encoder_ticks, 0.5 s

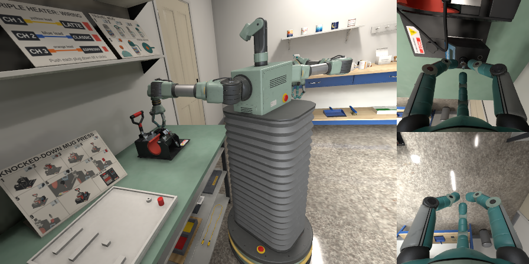R joints 92 129 -88 121 -127 115 137, 104 -587 978, 0 0 -100, 100 -6 0, 14, tips 0 -15 147, 13 8 146, -13 7 146. L joints 99 34 -110 60 -105 96 58, 625 311 963, 0 0 -100, 45 89 0, 23, tips 0 19 146, 17 -10 147, -17 -9 147. Torso joints 379. Base. Camera -535 843 1372, 75 -54 -38, -63 -76 -15
3097,3521,1047,3430,598,3357,3608,14,0,-15,147,13,8,146,-13,7,146,3169,2433,795,2733,849,3140,2712,23,0,19,146,17,-10,147,-17,-9,147,379,0,0,2048

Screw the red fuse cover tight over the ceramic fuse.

3097,3521,1047,3430,598,3357,3609,14,0,-15,147,13,8,147,-13,8,147,3202,2431,788,2728,852,3174,2692,23,0,20,146,17,-10,147,-17,-10,147,379,0,0,2048
